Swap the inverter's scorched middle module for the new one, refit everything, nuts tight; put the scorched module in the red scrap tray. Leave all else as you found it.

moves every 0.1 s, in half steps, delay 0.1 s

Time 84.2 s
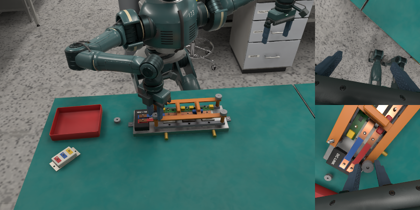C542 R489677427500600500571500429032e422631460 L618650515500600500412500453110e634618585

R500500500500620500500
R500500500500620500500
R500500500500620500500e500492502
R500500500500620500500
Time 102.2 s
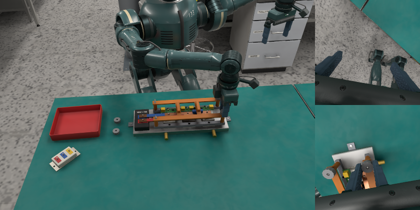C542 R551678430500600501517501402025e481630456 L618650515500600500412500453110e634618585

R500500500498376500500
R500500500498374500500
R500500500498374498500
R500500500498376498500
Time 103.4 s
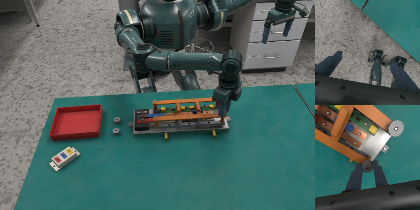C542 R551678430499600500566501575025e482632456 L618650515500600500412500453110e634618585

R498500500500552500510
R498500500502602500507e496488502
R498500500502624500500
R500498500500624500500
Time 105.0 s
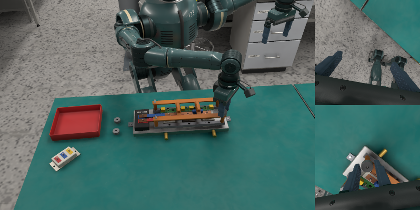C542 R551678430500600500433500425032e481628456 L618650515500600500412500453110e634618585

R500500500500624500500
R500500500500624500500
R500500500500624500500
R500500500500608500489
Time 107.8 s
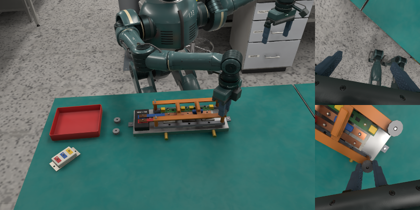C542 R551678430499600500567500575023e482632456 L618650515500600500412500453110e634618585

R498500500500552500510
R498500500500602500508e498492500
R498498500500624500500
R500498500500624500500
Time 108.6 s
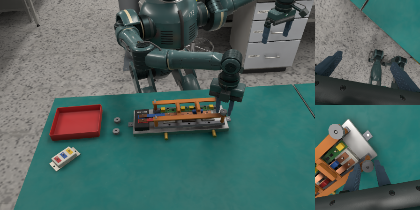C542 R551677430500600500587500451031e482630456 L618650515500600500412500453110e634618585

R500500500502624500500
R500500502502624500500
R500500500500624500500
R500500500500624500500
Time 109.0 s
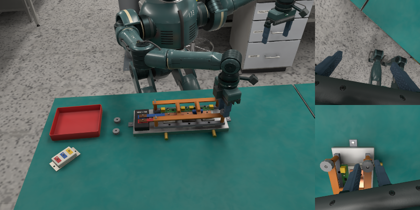C542 R551677430500600500516500401031e481630456 L618650515500600500412500453110e634618585

R500500500500624500500
R500500500500624500500
R500500500502624500500e502488502
R500500500502624500500
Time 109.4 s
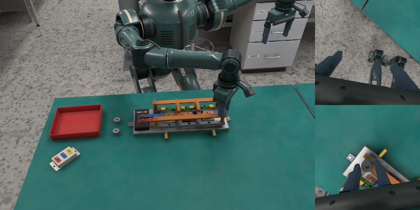C542 R551677430500600500433500426031e481629456 L618650515500600500412500453110e634618585

R500500500500624500500
R500500500500624500500
R500500500500624500500
R500500500500608500489
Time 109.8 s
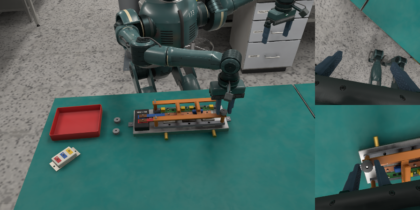C542 R551677430500600500400500495031e481627456 L618650515500600500412500453110e634618585

R500500500500526500500
R500500500500434500500
R498500500500386500500
R498500500500376500500
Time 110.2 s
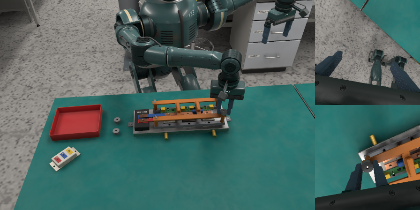C542 R551677430500600500400500505025e481627456 L618650515500600500412500453110e634618585

R498500500500376502493
R500500500500376502504
R500500500498374500500
R500500500498374500500
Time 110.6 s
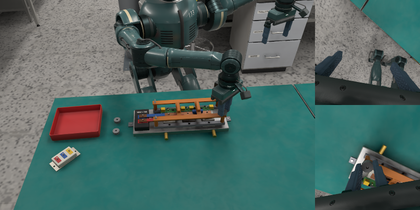C542 R551677430500600500433500426025e481628456 L618650515500600500412500453110e634618585

R498500500498376500500
R500500500498376500500
R500500500498376500500
R500500500498376500500
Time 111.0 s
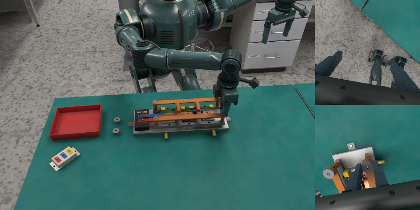C542 R551677430500600501517501401025e481629456 L618650515500600500412500453110e634618585

R500500500498376500500
R500498500498376500500
R500498500498374498500
R500498500498376498500
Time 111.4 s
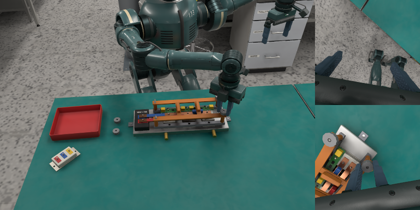C542 R551677430499600501587501451025e482630456 L618650515500600500412500453110e634618585

R498498500498376498500
R498498500498374498500
R498498500500374498500
R498498502500384498500
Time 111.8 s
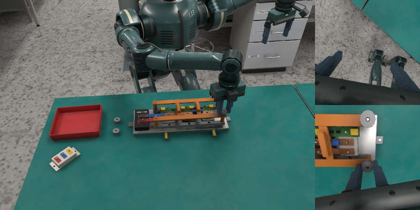C542 R551677430499600500592501538025e482631456 L618650515500600500412500453110e634618585

R498498502500426498500
hold
hold
R498498500500500500500
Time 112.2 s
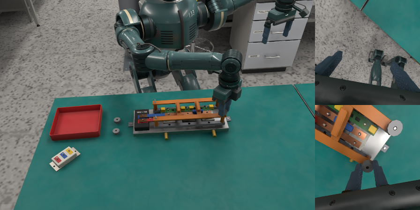C542 R551677430500600500567500574025e482632456 L618650515500600500412500453110e634618585

hold
hold
R498498500502550500510
R498498500502600500507
R500500500500624500500
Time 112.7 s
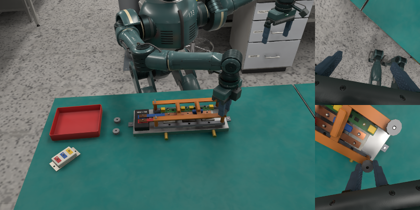C542 R551677430500600500575500566028e482632456 L618650515500600500412500453110e634618585

R500500500500626500500e496488502
R500500500500626500500
R500498500500624500500
R500500502500624500500
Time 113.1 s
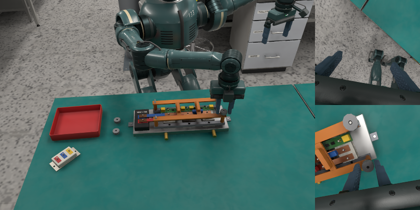C542 R551677430500600500598500482032e482630456 L618650515500600500412500453110e634618585

R500500500500624500500
R500500500500624498500
R500500500500624498500
R500500500502624500500
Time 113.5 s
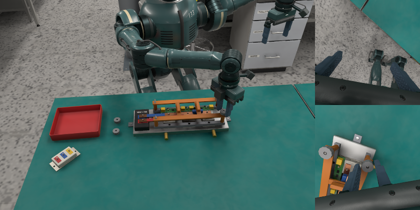C542 R551677430500600500557500418032e481629456 L618650515500600500412500453110e634618585

R500500500502624500500
R500500500500624500500
R500500500500624500500
R500500500500624500500
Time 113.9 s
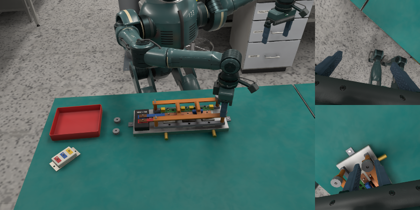C542 R551677430500600500462500408032e481628456 L618650515500600500412500453110e634618585

R500500500502624500500
R500500500502624500500
R500500500500626500500
R500500500500624500500
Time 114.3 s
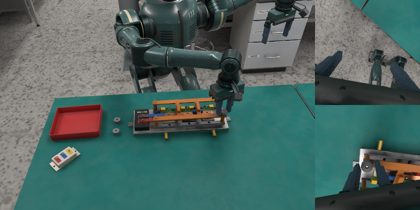C542 R551677430500600500404500472032e481627456 L618650515500600500412500453110e634618585

R500500500500608500489
R500500500500524500500
R502500500500434500500
R498498500500386502500
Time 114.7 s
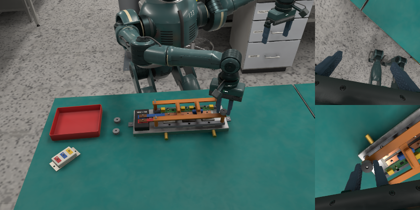C542 R551677430500600499406501533024e481626456 L618650515500600500412500453110e634618585

R498498500500376500495
R498498500500374500500
R498498500498376500500
R500498500498376500500
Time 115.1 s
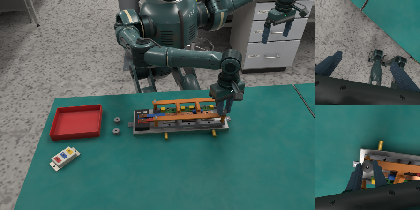C542 R551677430500600500413500451023e481628456 L618650515500600500412500453110e634618585

R498498500498374500500
R498496500498376500500
R498496500498376500500
R498496500498376500500
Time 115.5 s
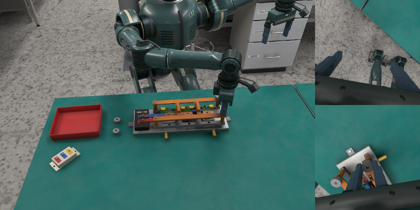C542 R551677430501600500484501401023e481629456 L618650515500600500412500453110e634618585

R498496500498376500500
R498496500498376500500
R498496500498376500500
R498494500498376498500
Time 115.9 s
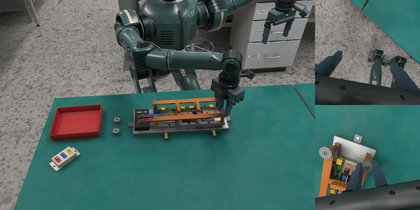C542 R551677430500600501567501426023e482630456 L618650515500600500412500453110e634618585

R498494500498374498500
R498494500498376498500
R498494500498376498500
R498494500500376500500
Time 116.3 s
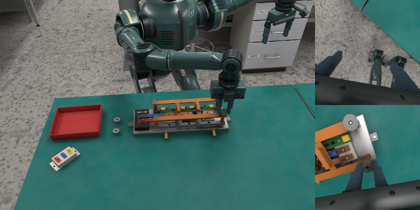C542 R551677430500600500600500506023e482631456 L618650515500600500412500453110e634618585

R498494500500384500500
R498494500500426500500
R498494500500470500500
hold
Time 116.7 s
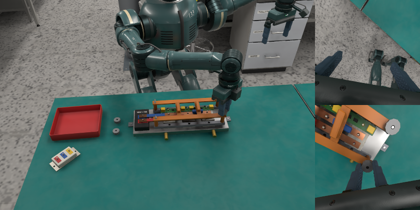C542 R551677430499600500569500573023e482632456 L618650515500600500412500453110e634618585

hold
R498494500500550500510
R498496500500596500508e496486502
R500498500500618500500
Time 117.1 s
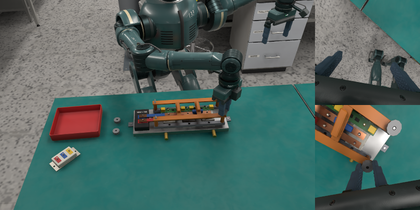C542 R551677430500600500575500567027e482632456 L618650515500600500412500453110e634618585

R502502500502620500500
R502504502502620500500
R500504500500618500500
R500504500500618500500
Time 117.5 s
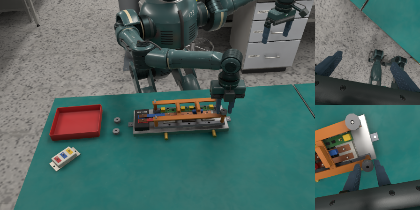C542 R551677430500600501599500487031e482630456 L618650515500600500412500453110e634618585

R500502500500602500489
R500500500500524500500
R500498500500438500500
R498498500500392500500
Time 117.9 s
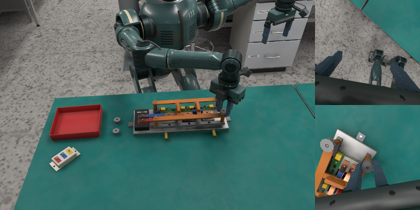C542 R551677430500600500575500434024e482630456 L618650515500600500412500453110e634618585

R498496500500382500500
R498496500500382500495
R500494500500382500500
R498494500500380500500
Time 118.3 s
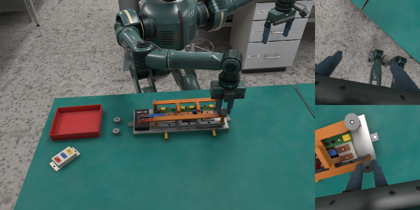C542 R551677430500600500600500508023e482631456 L618650515500600500412500453110e634618585

R498492500500390498500
R498492500500430498500
R500500500500472500500
hold
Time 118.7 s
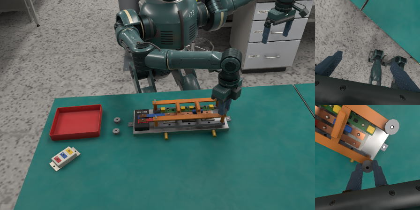C542 R551676430500600500569499572023e482631456 L618650515500600500412500453110e634618585

hold
R500488502
R498474504500502500500
R493458512498514500500
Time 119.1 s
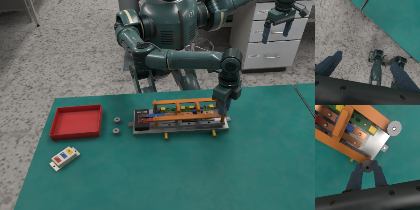C542 R551676430500600501567500574023e482631456 L618650515500600500412500453110e634618585

R485452525500530500500
R474464547500562500500
R467486564502588500500
R462500570502602500500
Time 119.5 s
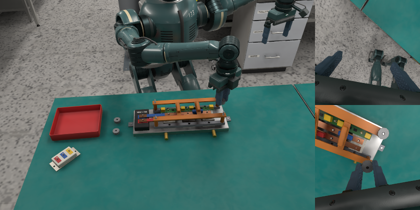C542 R548667435500600500583500556023e477626455 L618650515500600500412500453110e634618585

R464510568502608500500
R467516562502608500500e456494494
R467520560502608500500e460492496
R467524560502610500500e464492498
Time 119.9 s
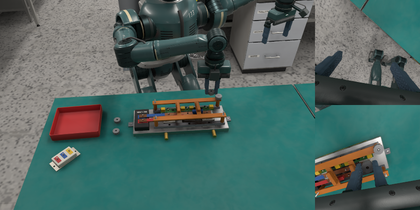C542 R541669449500600500599500485023e467625453 L618650515500600500412500453110e634618585

R467530560502608500500e466496498
R467540560502608500500e470500498
R469554558502602500500e474508497
R478572541502572500500e486520495
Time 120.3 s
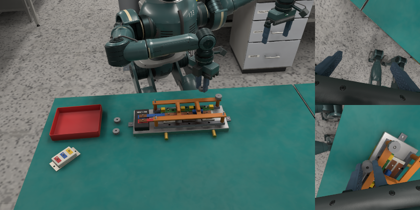C542 R535674460501600500567499426023e460624453 L618650515500600500412500453110e634618585

R489582521502538500500
R496576508
R498558502500504500500
R500536500
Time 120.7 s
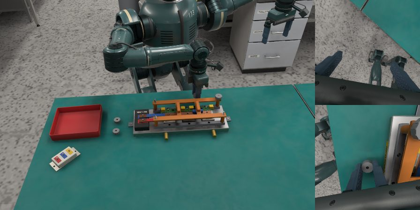C542 R531690468500600501529500404023e458630452 L618650515500600500412500453110e634618585

R502522500
hold
hold
hold
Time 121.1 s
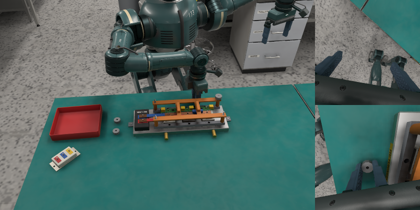C542 R531696468500600500528500404023e458633451 L618650515500600500412500453110e634618585

hold
R500502500
hold
R500504500
hold
hold
R498500500
R498498500500500500514
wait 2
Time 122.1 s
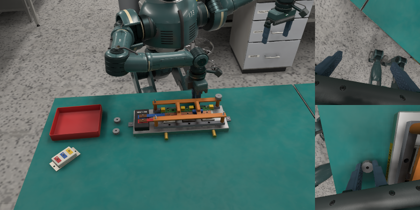C542 R531696468500600500528500404027e458633451 L618650515500600500412500453110e634618585

hold
hold
hold
R502482500
R502464500500502500500
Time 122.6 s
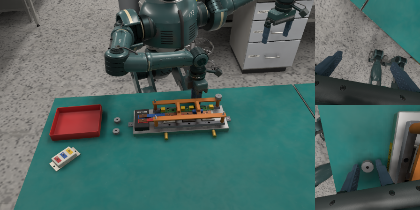C542 R531696468500600500528500404037e458632451 L618650515500600500412500453110e634618585

R504444498500516500500
R504434494500534500500
R511438491500562500500
R515452489502586500500e513460511
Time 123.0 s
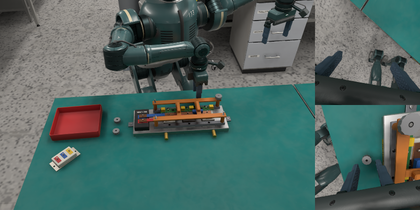C542 R532684467501600500511500401037e458627452 L618650515500600500412500453110e634618585

R519464485502600502500e515462511
R521470485500602502500e518472509
R521474483500602500500e518478507
R521476483500602500500e518476509
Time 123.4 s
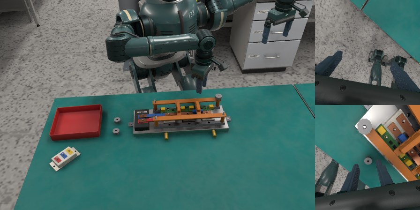C542 R535677464500600500452500412037e461620454 L618650515500600500412500453110e634618585

R521478483500602500500
R523480483500600500500
R523480481500600500500
R525482479500602500500
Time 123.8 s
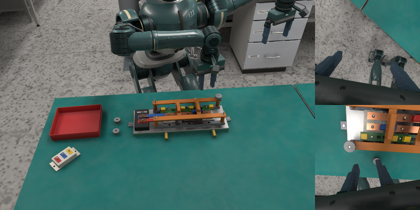C542 R540671460500600500403500476037e465615456 L618650515500600500412500453110e634618585

R527484479500602500500
R529486477500602500500
R531492476500598500500
R531502474500590500500
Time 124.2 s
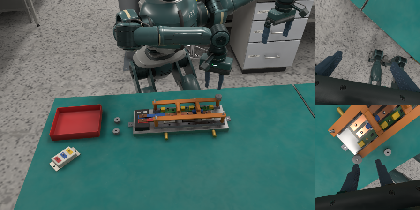C542 R546668455500600500412500547037e470612458 L618650515500600500412500453110e634618585

R523518481500564500500
R513528491500534500500
R504520496500512500500
hold
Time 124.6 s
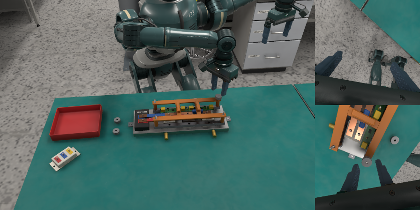C542 R550672452500600500437500578037e476612460 L618650515500600500412500453110e634618585

R500500500
hold
hold
R500506500
R502512500
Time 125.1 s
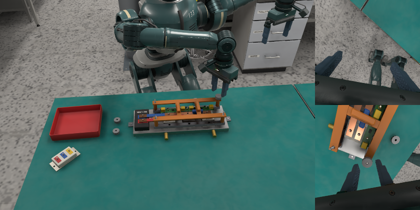C542 R550672452500600500437500578037e476612460 L618650515500600500412500453110e634618585

R502520500
R500524500
R500522500
R500516500
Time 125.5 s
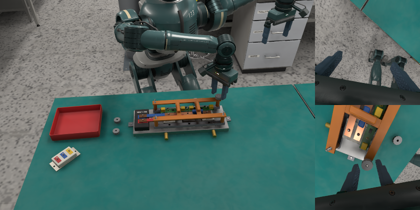C542 R550677452500600500437500578037e476614459 L618650515500600500412500453110e634618585

R500508500
hold
hold
R500500500500500500477
hold
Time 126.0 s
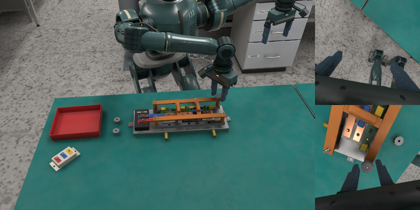C542 R550678452500600500437500578037e476615459 L618650515500600500412500453110e634618585

hold
hold
hold
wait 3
R500500500500454500500
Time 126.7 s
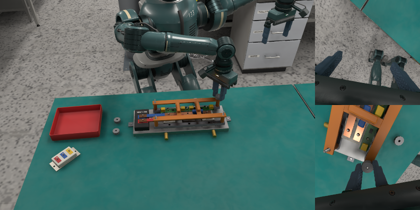C542 R551678452500600500437500578024e476615459 L618650515500600500412500453110e634618585

R500500500500406500500e498508496
R500500500500384500500
R500500500500382500500
R500500500498382500500
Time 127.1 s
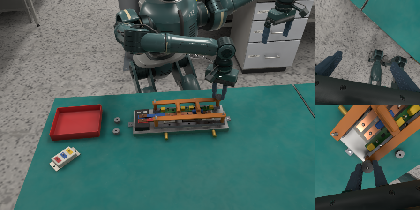C542 R551678452500600500411500545024e476616458 L618650515500600500412500453110e634618585

R500500500498382500500
R498500500500380500500
R498500500500380500500
R498500500500382500500
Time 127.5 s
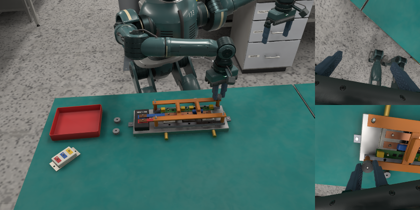C542 R551678452500600500412500452024e476620456 L618650515500600500412500453110e634618585

R498500500500382500500
R498500500500382498500
R498500500500382498500e498506498
R498500500500382500500
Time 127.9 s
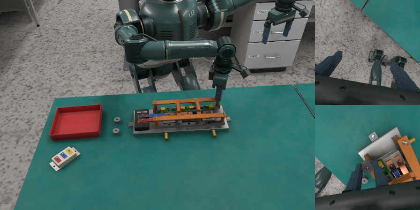C542 R551678452500600500479500402024e476624455 L618650515500600500412500453110e634618585

R498500500500382500500
R498500500500380500500
R498500500500380500500
R498500500500382498500
